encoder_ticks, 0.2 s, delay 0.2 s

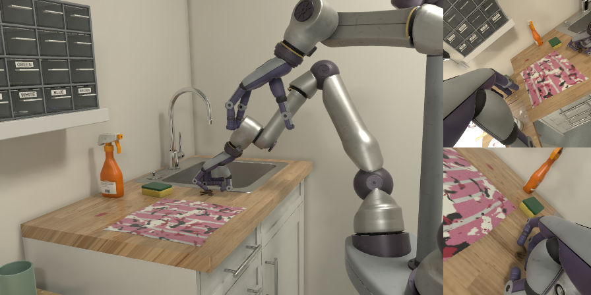R joints 21 11 128 -108 14 96, 483 -411 11, 0 0 -100, 94 -34 0, 18, tips 17 24 115, 26 80 114, 5 36 98, -11 31 88. L joints -53 9 93 -31 63 33, 392 19 297, 0 0 -100, -91 41 0, 106, tips 17 12 136, 28 -115 137, 6 -116 138, -18 -116 134. Camera 548 924 411, -7 -98 -18, -100 8 -4
2282,2172,3506,815,2212,3141,18,17,24,115,26,80,114,5,36,98,-11,31,88,1443,2148,3104,1691,2761,2429,106,17,12,136,28,-115,137,6,-116,138,-18,-116,134

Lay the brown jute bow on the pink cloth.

2279,2183,3481,884,2227,3097,18,17,23,115,26,80,114,5,36,98,-11,31,88,1443,2148,3104,1692,2761,2429,106,17,12,136,28,-115,137,6,-116,138,-18,-116,134
